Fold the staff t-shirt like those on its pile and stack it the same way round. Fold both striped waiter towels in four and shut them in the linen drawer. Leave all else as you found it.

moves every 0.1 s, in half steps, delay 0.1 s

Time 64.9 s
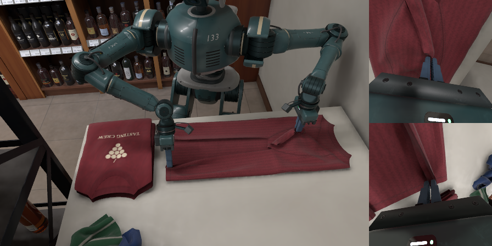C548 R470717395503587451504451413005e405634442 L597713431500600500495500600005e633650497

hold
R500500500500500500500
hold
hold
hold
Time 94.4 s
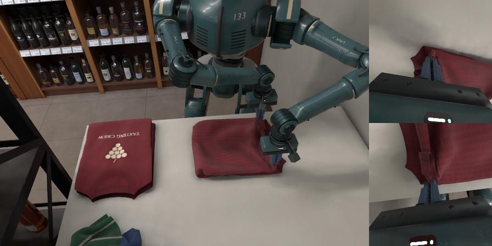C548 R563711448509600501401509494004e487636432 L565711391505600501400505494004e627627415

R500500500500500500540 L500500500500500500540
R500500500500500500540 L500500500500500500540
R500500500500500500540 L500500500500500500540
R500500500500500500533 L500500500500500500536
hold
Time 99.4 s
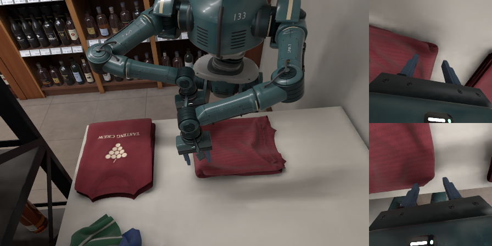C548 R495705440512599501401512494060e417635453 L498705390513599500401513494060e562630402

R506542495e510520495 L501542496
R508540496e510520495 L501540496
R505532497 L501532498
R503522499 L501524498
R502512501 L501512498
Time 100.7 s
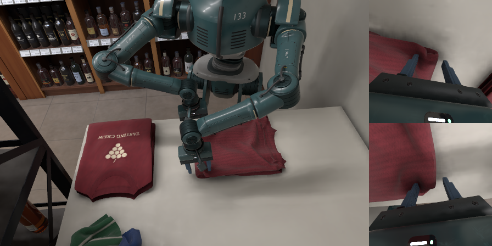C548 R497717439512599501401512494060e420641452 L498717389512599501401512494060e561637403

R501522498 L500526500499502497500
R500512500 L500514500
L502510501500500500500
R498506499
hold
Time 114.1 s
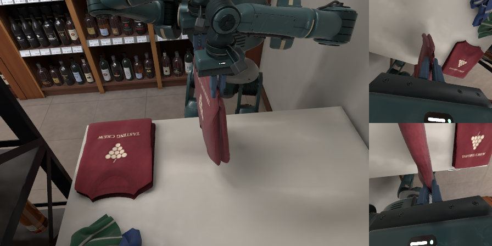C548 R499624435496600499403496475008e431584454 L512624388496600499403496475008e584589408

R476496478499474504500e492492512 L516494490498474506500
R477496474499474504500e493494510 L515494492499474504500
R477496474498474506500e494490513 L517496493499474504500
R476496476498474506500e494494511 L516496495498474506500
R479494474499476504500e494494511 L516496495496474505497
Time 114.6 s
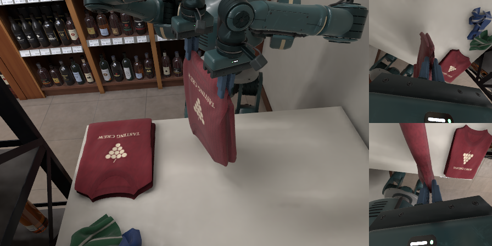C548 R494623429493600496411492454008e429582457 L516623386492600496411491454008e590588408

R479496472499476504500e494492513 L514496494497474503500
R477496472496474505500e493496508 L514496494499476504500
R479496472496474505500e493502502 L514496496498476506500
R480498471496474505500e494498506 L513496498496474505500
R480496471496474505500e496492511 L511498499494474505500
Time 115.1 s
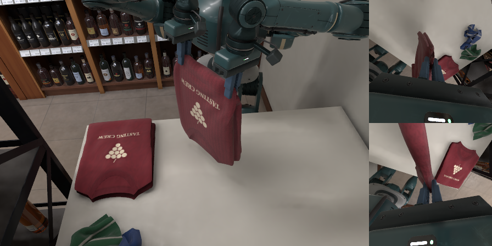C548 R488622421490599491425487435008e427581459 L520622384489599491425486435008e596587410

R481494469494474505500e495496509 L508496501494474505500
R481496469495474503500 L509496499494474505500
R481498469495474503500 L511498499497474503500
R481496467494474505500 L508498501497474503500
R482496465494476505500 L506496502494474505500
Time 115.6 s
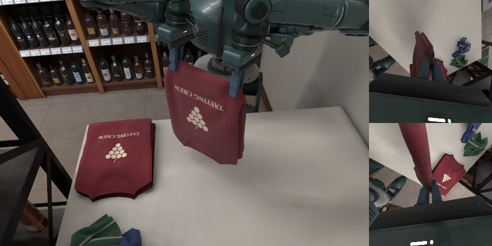C548 R482621412489598483445480419008e425582460 L522621384489598483446480419008e599586412

R482498465495476503500 L506496500494476505500
R482498463495474503500 L502498501495476503500
R483500461495474503500 L500500500495474503500
R481500460495474503500 L499500502495474503500
R482500463495476503500 L499500502495476503500
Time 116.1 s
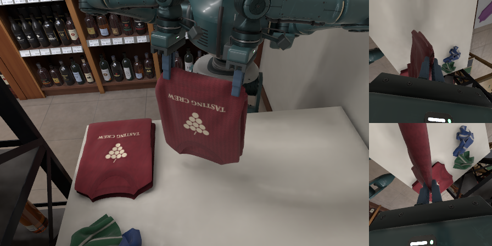C548 R476621401491597476466475409008e424586458 L523621384491597476467474409008e600584413

R487498469495480503500 L497500501495480503500
R490498478496484501500 L500500500496486501500
R495500490 L500498500498492499500
R499500497 L500498500
hold
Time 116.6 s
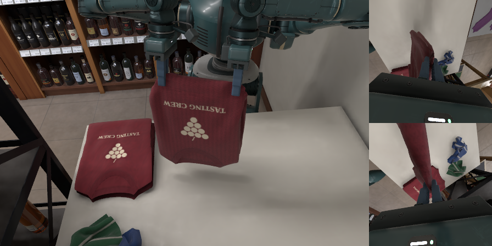C548 R475621398493596473475473407008e423588458 L523621385493596473475472407008e599582414

hold
hold
hold
B500498501
B499495502
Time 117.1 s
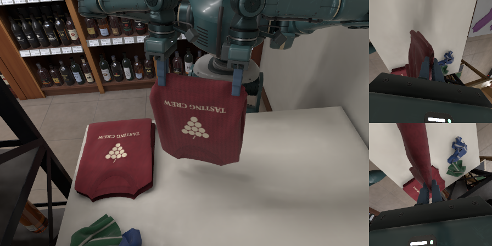C548 R475621398493596473475472407008e422588458 L523621385493596473475472407008e599582414

B498492503
B498489503
B498487504
B497484506
B497482507
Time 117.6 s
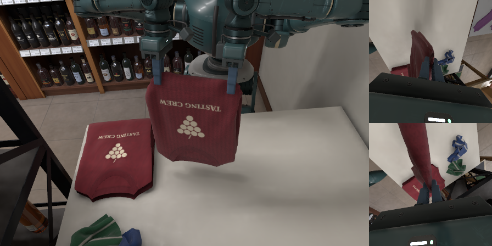C548 R471621399493596473476472407008e418587459 L519621387493596473476472407008e595582418

B497479507
B496477508
B495475509
B495473510
B495471510
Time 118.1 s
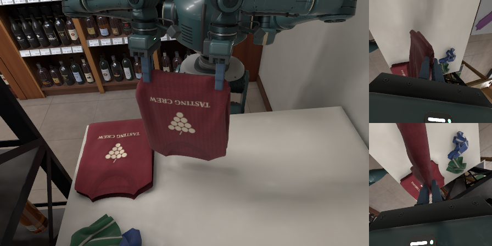C548 R462621403494596473479472406008e407588461 L511621392494596473479472406008e586582425

B495469511
B495468511
B494467512
B494465513
B494463513
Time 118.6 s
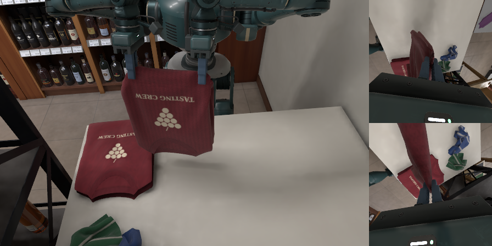C548 R450621408495596473483472405008e393588463 L499621399495596472483472405008e573582435

B493462513
B493461514
B493461514
L500500500 B494461514
B493460514
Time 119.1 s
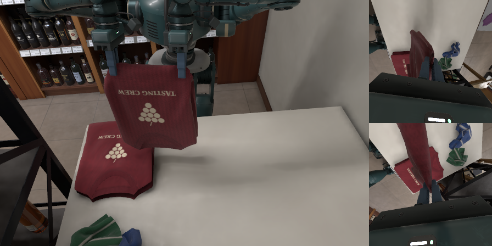C548 R434621413497596473489472405008e376588465 L484621407497596472489472405008e557582446

B493460514
B493460514
B494460515
B494461514
B493461514
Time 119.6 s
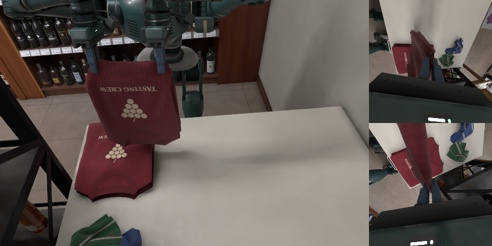C548 R421621416498596472493472404008e358588465 L470621413498596472494472404008e540582457

B493462513
B493463513
B494464513
B494466513
B495467512
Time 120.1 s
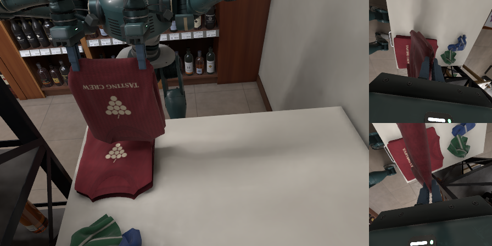C548 R407621419500596472498472404008e342588465 L457621419500596472498472404008e524582466

B495469511
B495470510
B495472510
B495475509
B496477508
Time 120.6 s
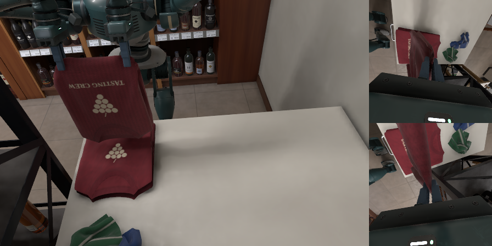C548 R395621421501596472502472404008e329588464 L445621422501596472502472404008e511582472

B496479507
B497481507
B497484506
B498486505
B498489504
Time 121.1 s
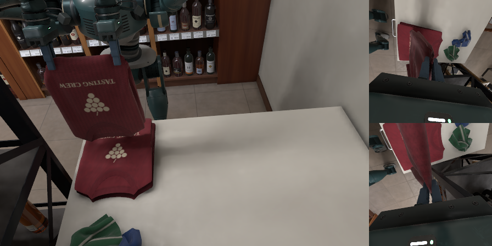C548 R388621422501596472504472404008e321588464 L438621425502596472505472404008e502582476

B498492503
B499495502
B500497501
hold
hold
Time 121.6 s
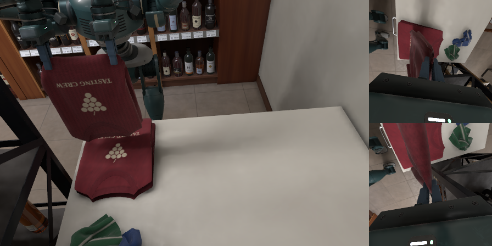C548 R387621422501596472505472404008e318588463 L437621425502596472505472404008e500582477

hold
hold
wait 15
R509498492498500499500 L507498492498500499500
R519498481494500500500 L517498480494500500500
R529496469489500501500 L529496467489500501500
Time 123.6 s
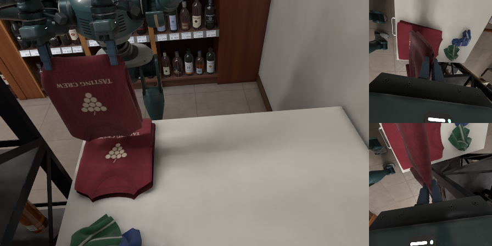C548 R389621420501595470504470405008e320587463 L439621422502595469505469405008e501583477

R534494460487500500500 L534496458487500500500
R530494453487500500500 L530494453487500500500
R523496448488500498500 L523494447487500500500
R515496446488500498500 L514496444488500498500
R507498444488498498500 L505498443490500499500
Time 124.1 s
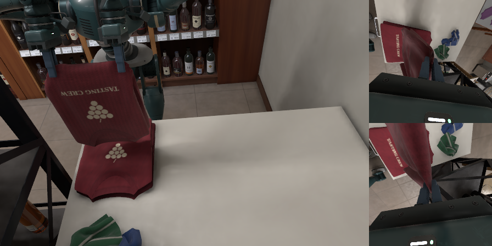C548 R396620406502591459504459409008e328587460 L445620408502591459504459409008e503585476

R504498442488498498500 L504498442490500499500
R504498440490500499500 L502498442489500501500
R504498440487500500500 L502498442487500500500
R504498442485500500500 L504498442487500500500
R504500442486500498500 L502498442485500500500
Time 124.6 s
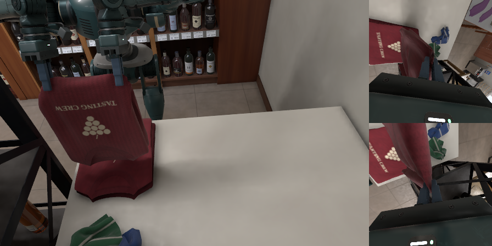C548 R396620390502586450504450414008e333589457 L446620392502587450504450413008e498587472

R504500442486500498500 L502500442485498500500
R504500442485500500500 L502500442485500500500
R504500442485500500500 L504500442485500500500
R504500440485498500500 L504502442485500500500
R502502440485500500500 L502502440485500500500
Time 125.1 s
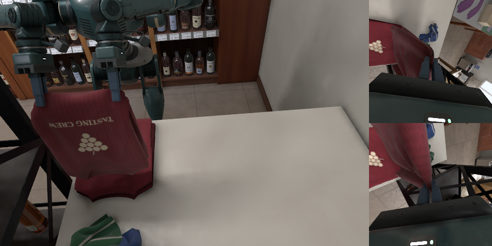C548 R397620376503580440504440420008e339592455 L447620378503580440504440420008e493590467

R503508444488500498500 L501508444487500500500
R504516449 L502516448
R503526459496500499500 L503528459
R503538471 L503538471e488514490
R499544496 L501546496
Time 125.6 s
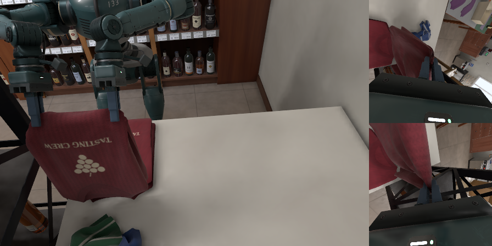C548 R397626363503577436503436423008e345597452 L447626366503577436503436423008e487595463

R500546519 L498544520
R497540537 L499540535498500499500
R497534543 L497532541
R497526537 L499524537
R498518527 L498516527
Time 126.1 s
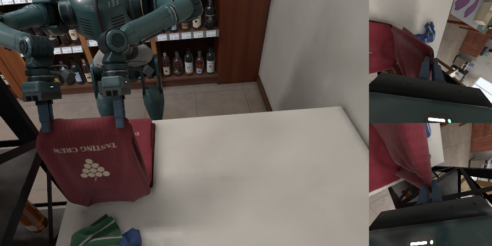C548 R397636371503576436503436424008e336600452 L447636374503577436503436424008e495597466

L500510515
R499502504
hold
hold
hold
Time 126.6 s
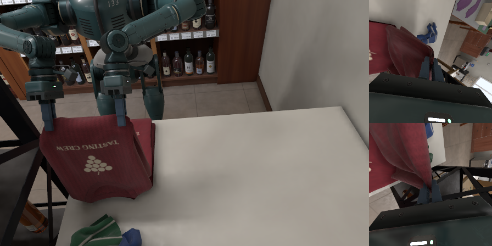C548 R397637373503577436503436423008e335600453 L447638375503577436503436423008e496597466

hold
hold
hold
hold
hold
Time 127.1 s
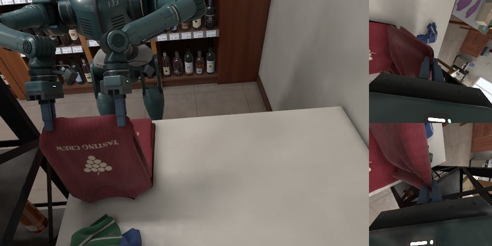C548 R397637373503577436503436423008e335600453 L447638375503577436503436423008e496597466

hold
hold
hold
hold
hold
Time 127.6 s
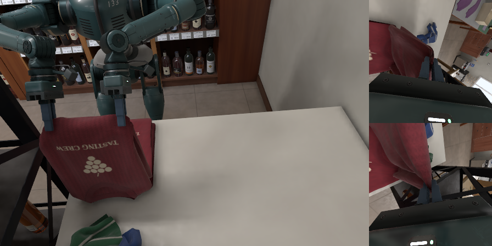C548 R397637373503577436503436423008e335600453 L447638375503577436503436423008e496597466

hold
hold
hold
hold
hold
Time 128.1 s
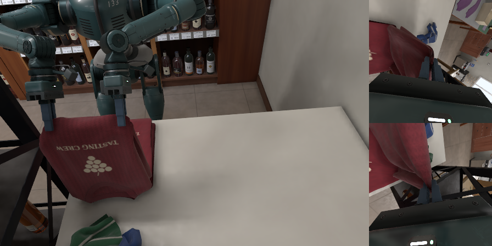C548 R397637373503577436503436423008e335600453 L447638375503577436503436423008e496597466

hold
R501490498497500501500 L501490496497500501500
R502480494 L500480494
R501468490496500501500 L501466490496500501500
R502460488494500500500 L500460487494500498500
R501456484494500500500 L499458483494500498500
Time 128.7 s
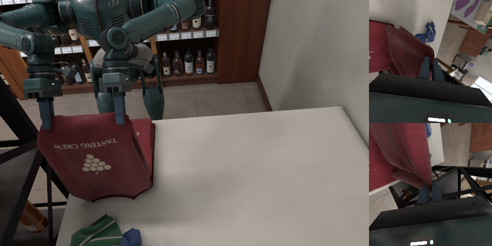C548 R397633371503575434503434425008e336598453 L447632374502575434504434425008e495595466

R502460480494500500500 L500460479494498500500
R501470469490500499500 L501470469489498501500
R504480461485500500500 L502480461485500500500
R504488455485500500500 L502490454485500500500
R502496454485500500500 L502496454485500500500
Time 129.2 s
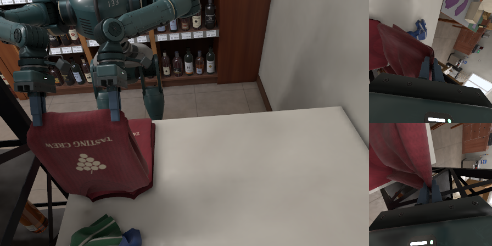C548 R397624364502569428503428431008e341597453 L447624366503569428503428431008e491595464

R503506457485500500500 L501506458485500500500
R502516461488500498500 L501516463488500498500
R501524469490498499500 L501526469490500499500
R501534477490500499500 L502532475492500499500
R499538489 L502540488494500500500
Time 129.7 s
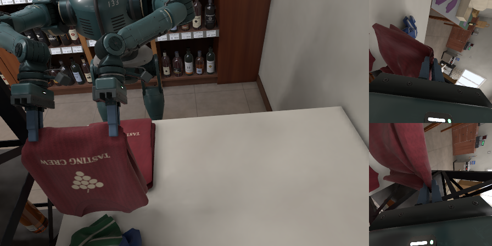C548 R398629353503561421503420439008e344602451 L447630355504561421503421439008e487600461

R500542500 L500540500e508510501
R498538512e485504500 L501538515500500500500
R498534525502500501500 L500532525502500501500
R497524535504500501500 L499526535504500501500
R497518541508500501500 L497518541506500500500
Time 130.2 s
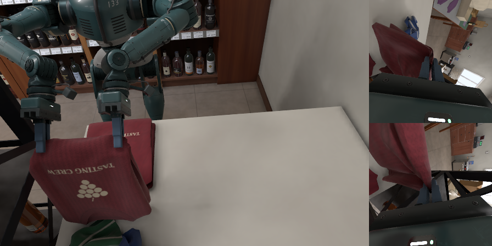C548 R398639356503561421503421439008e340604451 L447639358503561421503421439008e492602462

R497512543508500501500 L497512543508500501500
R497512543506500500500 L499512544508500501500
R497514543506500500500 L497514543508500501500
R497516543508500501500 L497514541508500501500
R497518543508500501500 L497516541506500500500
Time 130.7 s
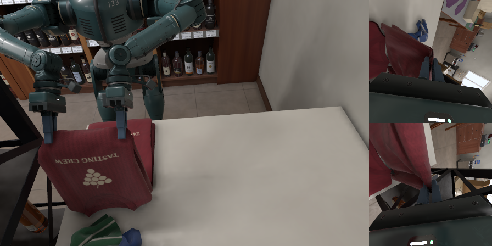C548 R397643369503567426503426433008e334602452 L447643371503567426503426433008e498601465

R497518541508500501500 L499518542506500500500e517492512
R497518541508500501500 L499520542508500501500
R497520541508500501500 L499520542508500501500
R499522542506500502500 L497522541506500500500
R498520539506500502500 L498520539506500500500
